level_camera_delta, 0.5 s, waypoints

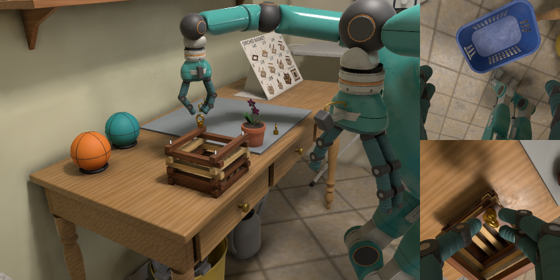R -51 339 1052, 0 100 1, 93 -1 36, 19, tips 0 -19 145, 12 18 146, -12 18 147. L 206 295 516, 0 100 0, -50 0 87, 126, tips 0 75 145, 12 -74 147, -12 -74 147. Base. Camera 514, -2 39 92, 100 5 0

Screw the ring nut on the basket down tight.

R504507489500500500493t500504500i500496500m500496500 L500500500
